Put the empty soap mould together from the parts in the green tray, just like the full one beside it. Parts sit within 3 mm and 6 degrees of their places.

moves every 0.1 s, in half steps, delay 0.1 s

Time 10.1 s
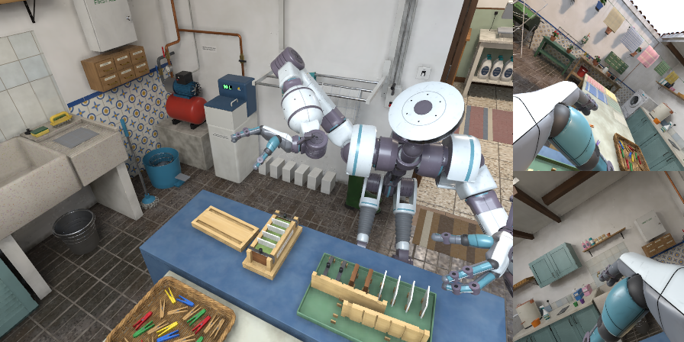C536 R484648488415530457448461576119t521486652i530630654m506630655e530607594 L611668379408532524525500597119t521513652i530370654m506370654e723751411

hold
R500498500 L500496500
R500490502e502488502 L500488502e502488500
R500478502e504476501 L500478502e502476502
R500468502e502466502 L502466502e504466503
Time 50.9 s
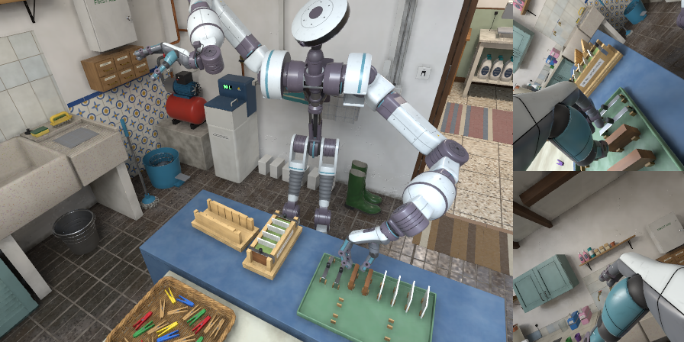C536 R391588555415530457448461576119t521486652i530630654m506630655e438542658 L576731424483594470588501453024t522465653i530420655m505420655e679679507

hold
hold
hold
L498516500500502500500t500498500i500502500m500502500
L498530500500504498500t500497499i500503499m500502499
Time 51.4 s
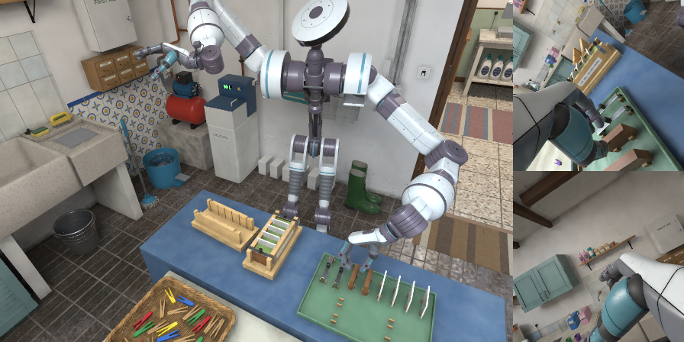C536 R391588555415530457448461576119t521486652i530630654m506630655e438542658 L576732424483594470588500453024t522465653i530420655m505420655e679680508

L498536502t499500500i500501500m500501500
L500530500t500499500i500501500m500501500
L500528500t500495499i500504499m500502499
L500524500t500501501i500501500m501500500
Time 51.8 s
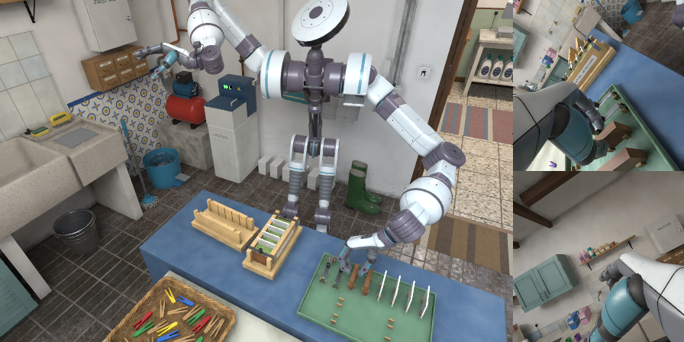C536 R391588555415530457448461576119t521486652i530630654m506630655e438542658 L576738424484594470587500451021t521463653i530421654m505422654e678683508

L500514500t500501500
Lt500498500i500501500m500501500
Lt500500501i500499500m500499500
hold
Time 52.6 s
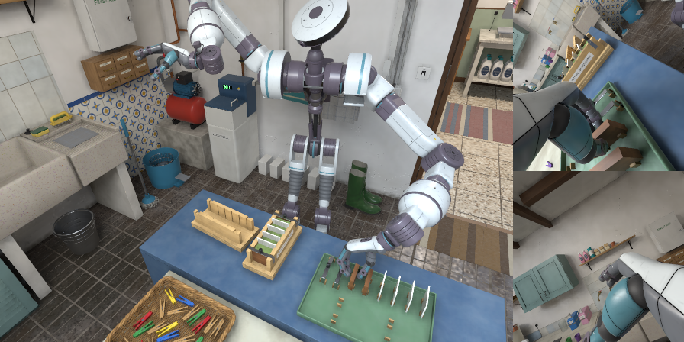C536 R391588555415530457448461576119t521486652i530630654m506630655e438542658 L576741424484594470587500451019t521461653i530422655m506422655e677684508

Lt500495500i500506500m500506500
Lt500501500m500505500
Lt500497499i500501499m500501499
Lt501487496i500506497m500502498
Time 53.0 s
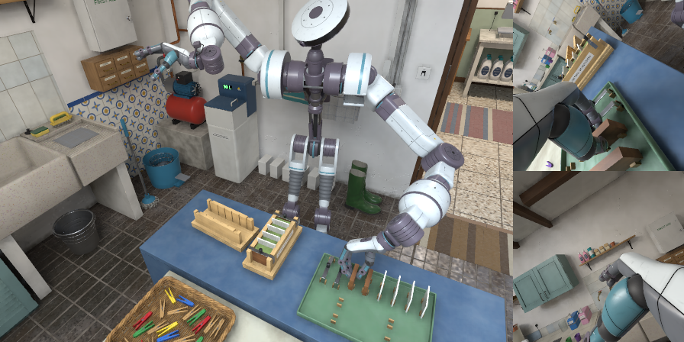C536 R391588555415530457448461576119t521486652i530630654m506630655e438542658 L576741424484594470587500451012t521459654i530427655m506427655e677684508

Lt502477492i500510495m500504497
L500498500t502477492i500513495m500507497
L500482500
L500460502
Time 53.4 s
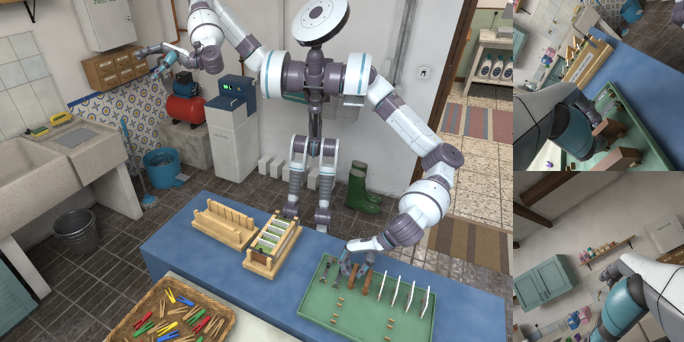C536 R391588555415530457448461576119t521486652i530630654m506630655e438542658 L576741424484594470587500451009t521456653i530427654m506426654e677684508

L498436502e511472493
L495420505e511466489
L485410510e506468485
L472412518500502500500e498474484
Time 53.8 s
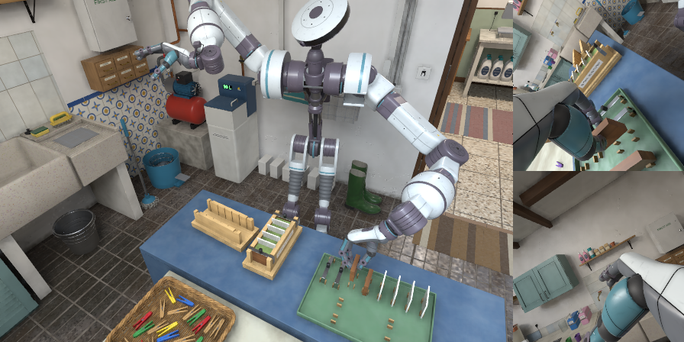C536 R392588555415530457448461576119t521486652i530630654m506630655e438542658 L575727425484594470587499451008t521456653i530427654m506426654e679679507

L453424528e490480483
L436436536
L421458546502502500500
L413474549502504500500
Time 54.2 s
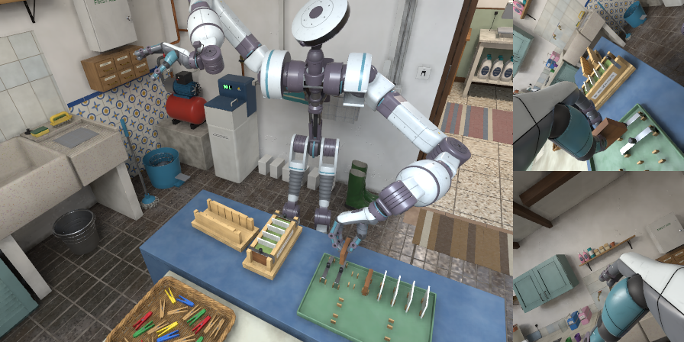C536 R392588555415530457448461576119t521486652i530630654m506630655e438542658 L565712431484594470587499451008t521456653i530427654m506426654e677675504

L406488552500504502500
L406496554500504502500e455514479
L406500556e451512480
L404498554500502502500e445514479
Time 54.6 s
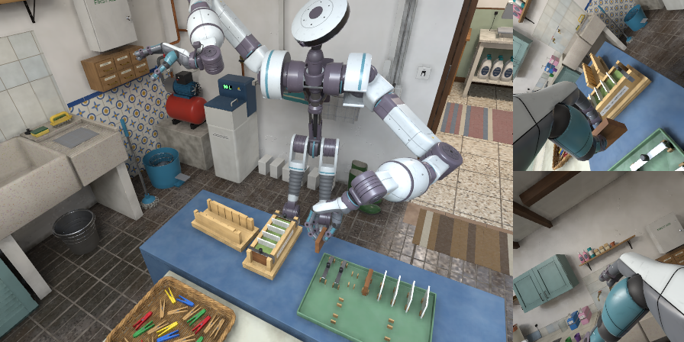C536 R391589555415530457448461576119t521486652i530630654m506630655e438542658 L545710442483594471586499448008t522456653i530427654m506426654e668677499

L404498554500504502500e441516481
L406502556e437518481
L404498554e435514482
L404500556500504500500
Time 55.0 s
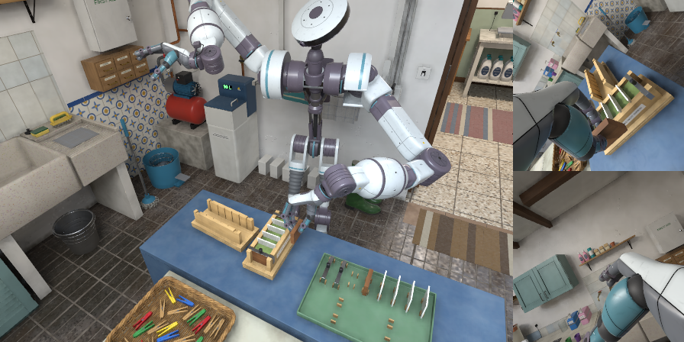C536 R391588555415530457448461576119t521486652i530630654m506630655e438542658 L525710453482594471585500447008t522456653i530427654m506426654e656680495

L406500554
L406498554500504502500
L404500556
L404500556500502502500
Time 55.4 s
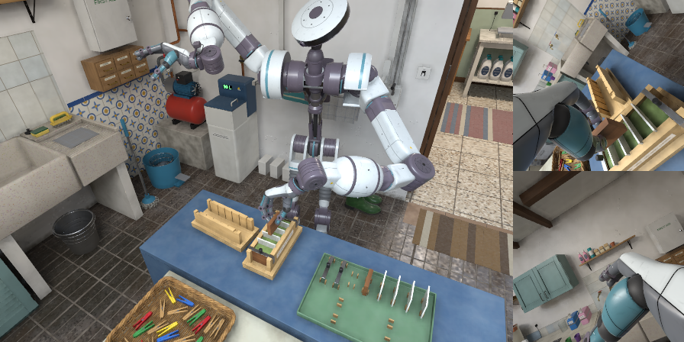C536 R391588555415530457448461576119t521486652i530630654m506630655e438542658 L505709464481594472583500445008t522456653i530427654m506426654e641683491

L406498554
L406498554500504500500
L410502553e421502496
L419508548e431502498
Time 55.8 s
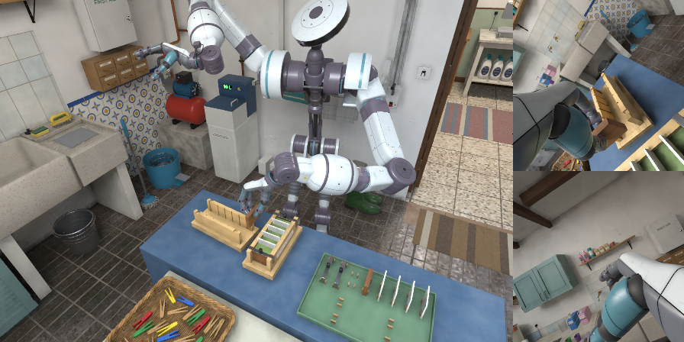C536 R391588555415530457448461576119t521486652i530630654m506630655e438542658 L487710474481594472583500444008t522456653i530427654m506426654e623685489

L447520531500502502500
L476526515
L494518503
L500508500
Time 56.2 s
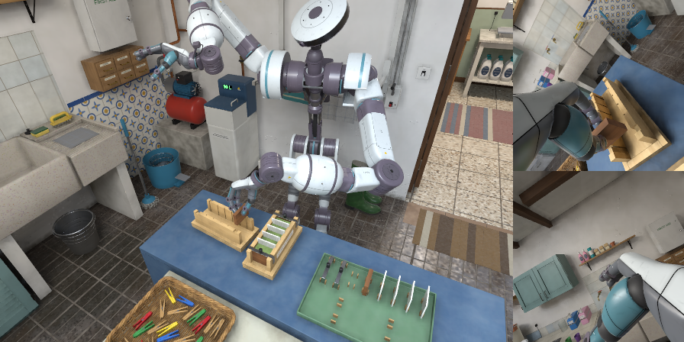C536 R391589555415530457448461576119t521486652i530630654m506630655e438542658 L475714481481594473582500442008t522456653i530427654m506426654e613687490

hold
hold
L502510500500500502500
L502518498500500504500
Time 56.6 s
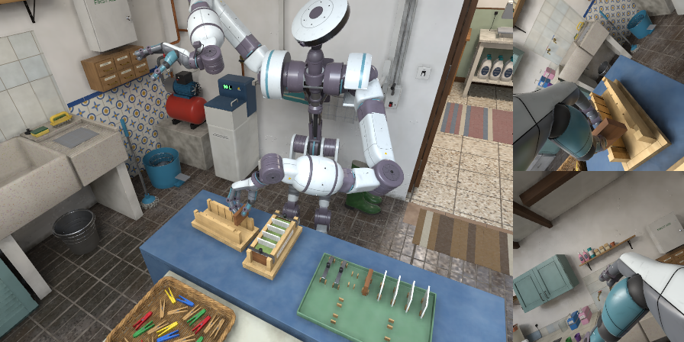C536 R391588555415530457448461576119t521486652i530630654m506630655e438542658 L475714481480594473582501442008t522456653i530427654m506426654e613687490

L504524498500500504500
L504520498500500504500
L502514500
hold
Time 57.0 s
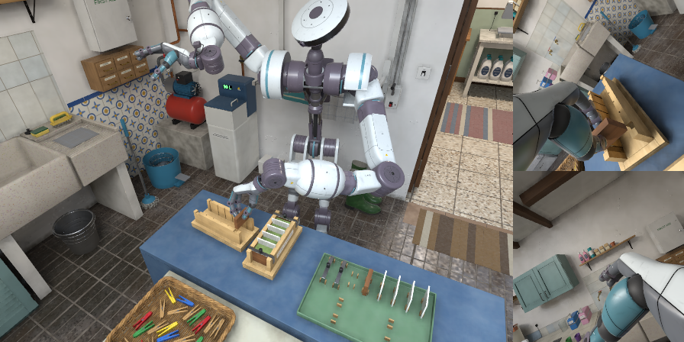C536 R392588555415530457448461576119t521486652i530630654m506630655e438542658 L475719481477594473582503442008t522456653i530427654m506426654e615690492

hold
hold
L500502500
L500502500
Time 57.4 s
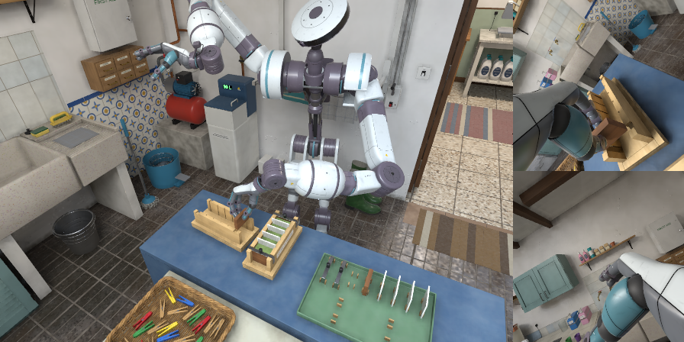C536 R391588555415530457448461576119t521486652i530630654m506630655e438542658 L475719481477594473582503442008t522456653i530427654m506426654e615691492

L500504500
L498506500
L498508500
L500508500i499514495m501508496
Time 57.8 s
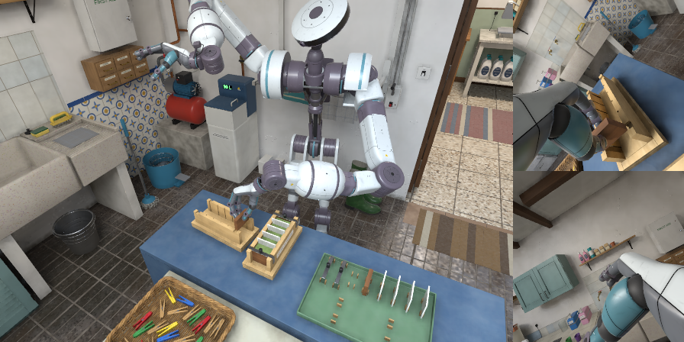C536 R391588555415530457448461576119t521486652i530630654m506630655e438542658 L475720481477594473582503442008t522456653i530427654m506426654e615691492

hold
hold
hold
L500504500
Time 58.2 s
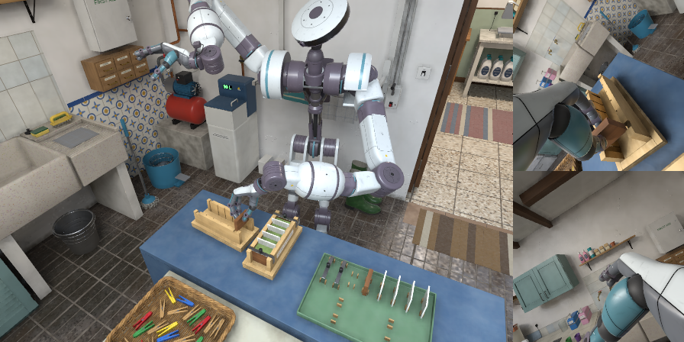C536 R391588555415530457448461576119t521486652i530630654m506630655e438542658 L475721481477594473582503442008t522456653i529427654m506427654e615692492

L500510500
L500518500
L500522500
L500530500
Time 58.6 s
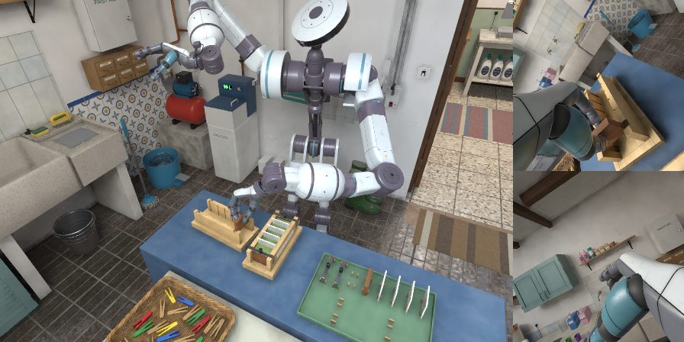C536 R391588555415530457448461576119t521486652i530630654m506630655e438542658 L475723481477594473582503442008t522456653i529427654m506427654e615692493

L500534500
L502536500
L500532500
L500528500
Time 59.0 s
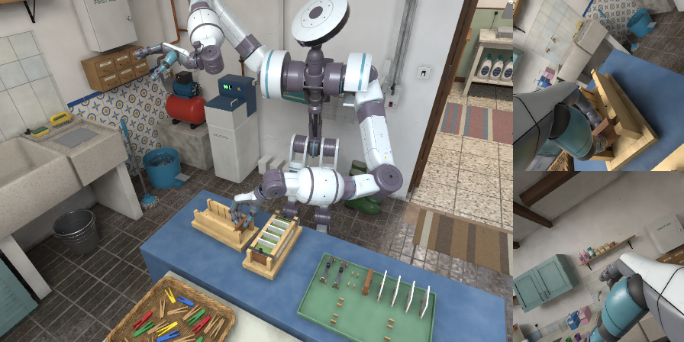C536 R391588555415530457448461576119t521486652i530630654m506630655e438542658 L475730481477594473582503442008t521456653i529427654m506427654e616695495

L500524500
L500518500
L500514500
hold
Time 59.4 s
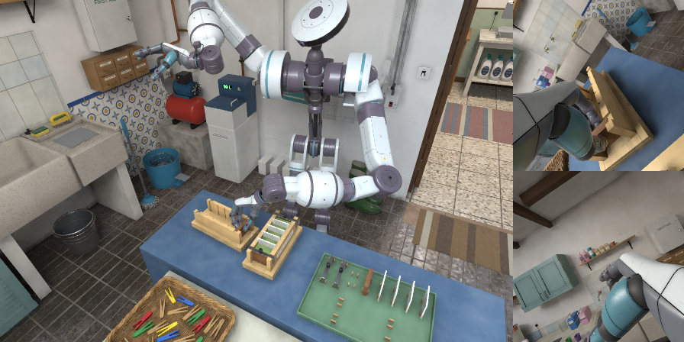C536 R391588555415530457448461576119t521486652i530630654m506630655e438542658 L475735481477594473582503442008t521456653i529427654m506427654e616697496

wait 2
Lt502484495i500510497m500506498
Lt501495498i500503499m500502499
Lt500501500i500499500m500499500
hold
Li500499500m500499500
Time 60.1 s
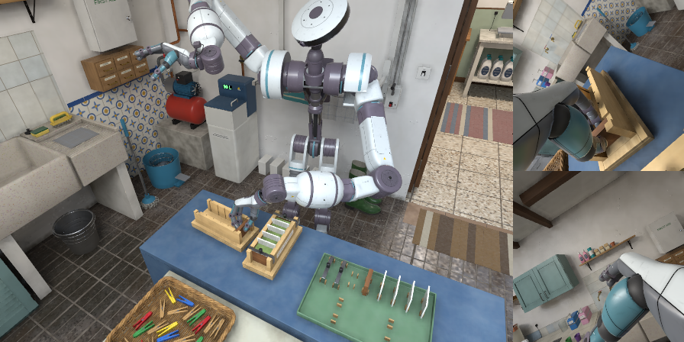C536 R391588555415530457448461576119t521486652i530630654m506630655e438542658 L475735481477594473582503442011t521458653i530426654m506426654e616698496

Lt500501500i500499500m500499500
Lt500502500i500498500m500498500
hold
L500498500
L500482500t500501500
L500462500t500501500
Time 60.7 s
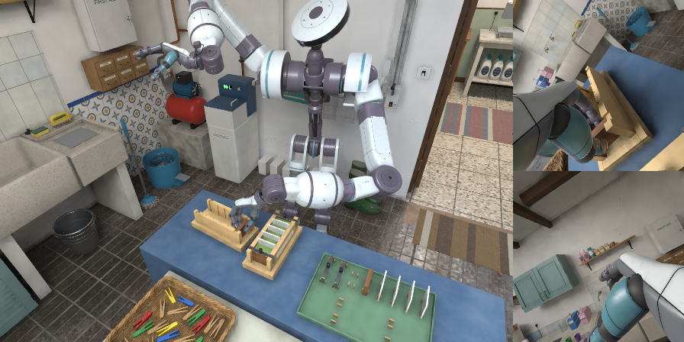C536 R391588555415530457448461576119t521486652i530630654m506630655e438542658 L475735481477594473582503442016t521460653i530424654m506423654e616698496

L500436498t500502500i500499500m500499500
L506422497
L527420487
L551434472500500498500
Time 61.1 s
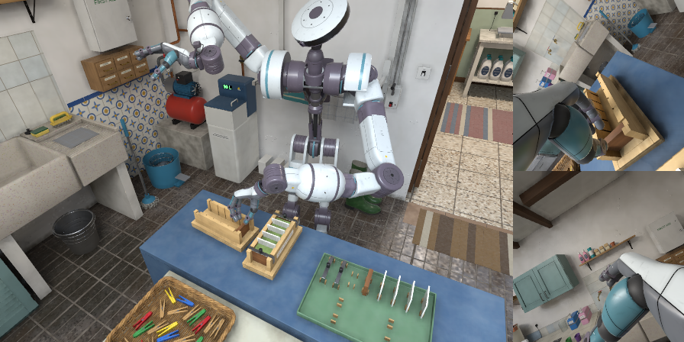C536 R391588555415530457448461576119t521486652i530630654m506630655e438542658 L476721480477593473582503442018t521461653i530423654m506422654e616693493

L575462457e563472486
L588484449500498498500e578480494
L596500444e585488504
L596502444502496500500e582488508
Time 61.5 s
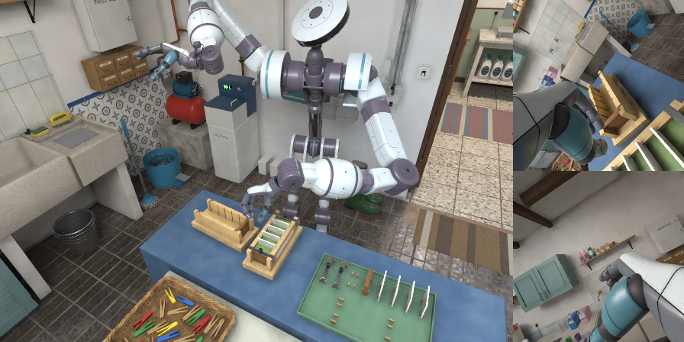C536 R391588555415530457448461576119t521486652i530630654m506630655e438542658 L492714471478594472582502443019t521462653i530423654m506422654e627687491

L596500444
L596500446500498498500
L596500446500498498500
L596500444500496498500
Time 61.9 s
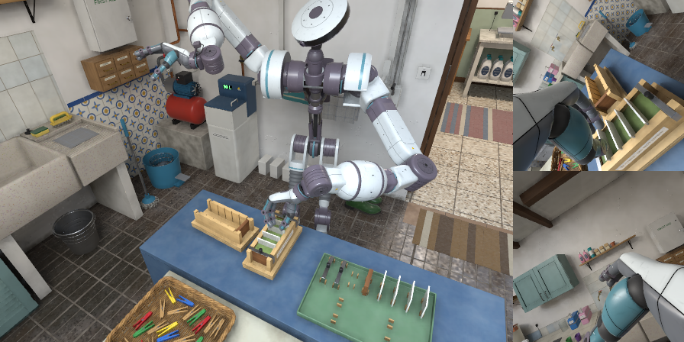C536 R391588555415530457448461576119t521486652i530630654m506630655e438542658 L512714460479594472583502444019t521462653i530423654m506422654e645685493

L596502444
L596500444500498498500
L596500444500498498500
L596500446500496498500e558476515
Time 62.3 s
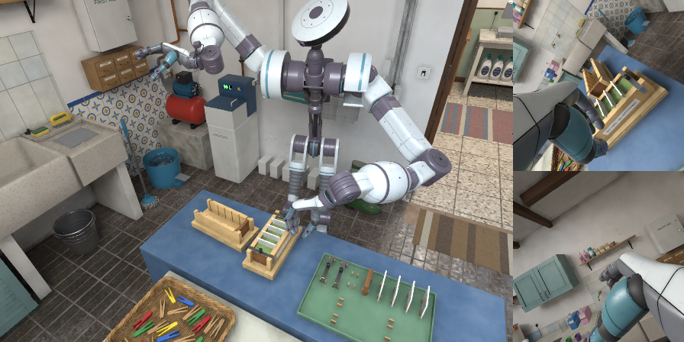C536 R391588555415530457448461576119t521486652i530630654m506630655e438542658 L533714449480594471584502446019t521462653i530423654m506422654e659682497

L594500446500496498500e556476515
L594498444e550478516
L596502446500498498500e544482517
L596500444500496498500e542480517
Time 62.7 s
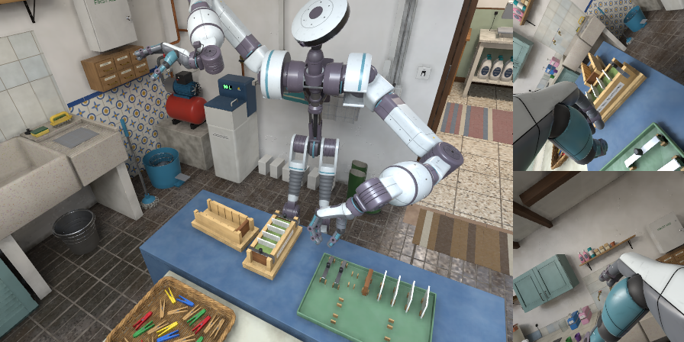C536 R391588555415530457448461576119t521486652i530630654m506630655e438542658 L553714437481594471585501448019t521462653i530423654m506422654e670678501

L596500444
L596500446500496498500
L594500446
L594500446498498498500
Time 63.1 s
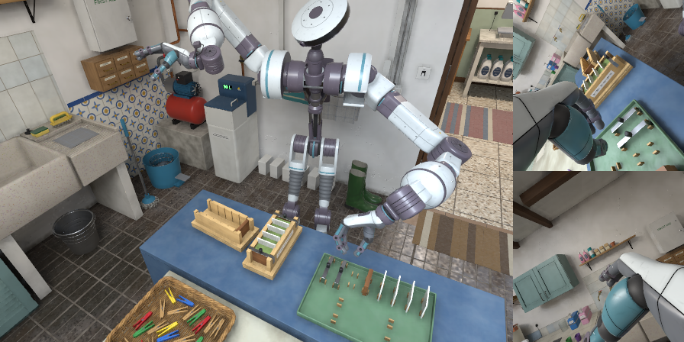C536 R391588555415530457448461576119t521486652i530630654m506630655e438542658 L573714426482594470586501450019t521462653i530423654m506422654e679675504

L592502446498498498500e523482507
L588510449500496496500e519482506
L572530459
L547550472
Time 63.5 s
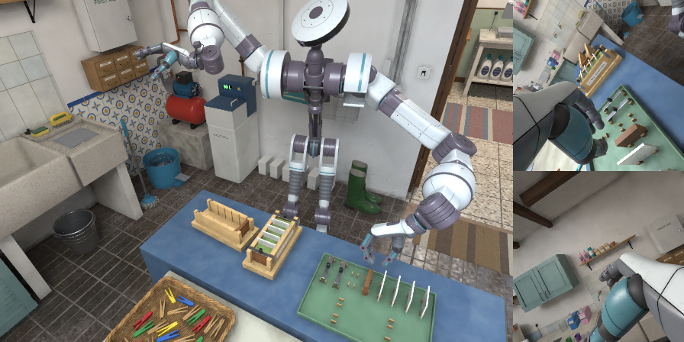C536 R391588555415530457448461576119t521486652i530630654m506630655e438542658 L592715415483594469587500451019t521462653i530423654m506422654e683671506

L524556485
L507542493
L500522500
hold
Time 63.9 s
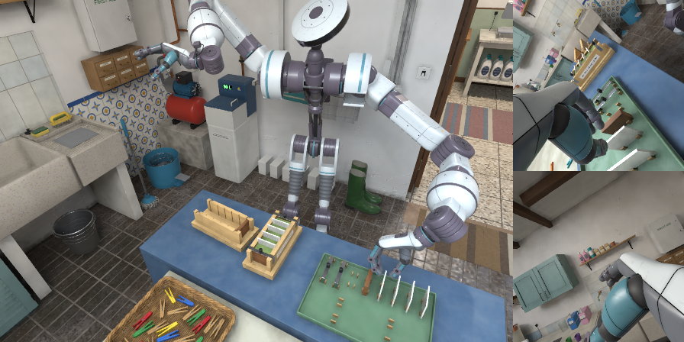C536 R391588554415530457448461576119t521486652i530630654m506630655e438542658 L597725412484594470587499451019t521462653i530423654m506422654e683674507

hold
hold
L500514500t501499500m499501500
L500526500500498502500t501500500i500499500m499499500
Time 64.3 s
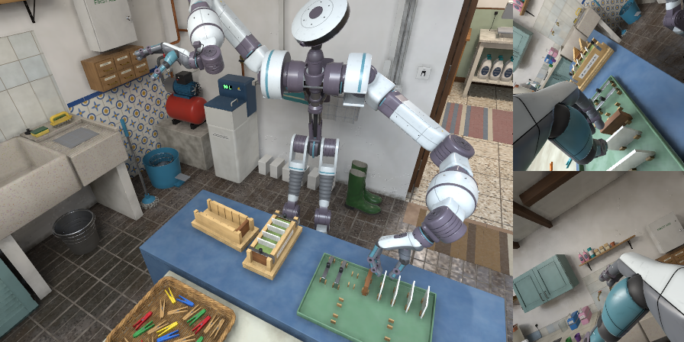C536 R391588555415530457448461576119t521486652i530630654m506630655e438542658 L597726413484594469587499451019t521462653i530423654m506422654e683674508

L500532500t501494499i500503500m500501500
L502530500t500500501i500500501
L500526500498500500500t500500501m501500500
L500526502t500493498i500504498m500503499
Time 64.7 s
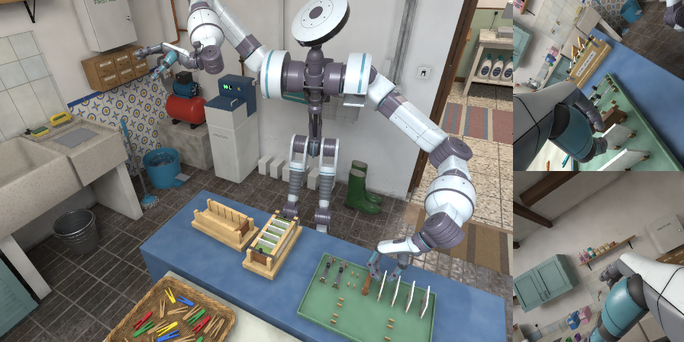C536 R391588555415530457448461576119t521486652i530630654m506630655e438542658 L597732413483594469588500452016t522459653i530423655m506423654e682677508

L500520500t500499500i500502500m500501501
L500518500t500497499i500503499m499500500
L500510500t500494498i500505499m500501499
Lt500502501i501500500m500501500
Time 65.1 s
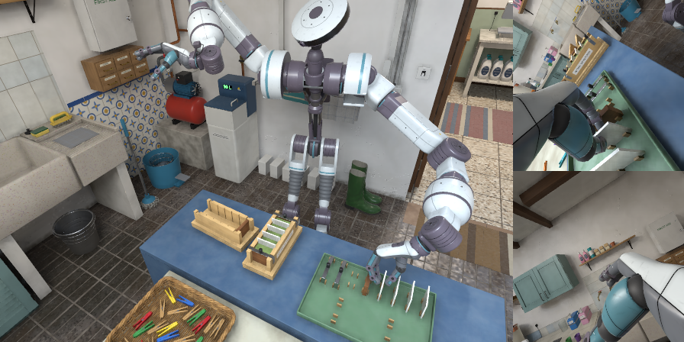C536 R391588555415530457448461576119t521486652i530630654m506630655e438542658 L597736413483593469588500452011t522457653i530426654m506424654e682679509

L500500500i500498501
hold
Lt500500501i500500501m500501500
Lt500495500i500505500m500504500
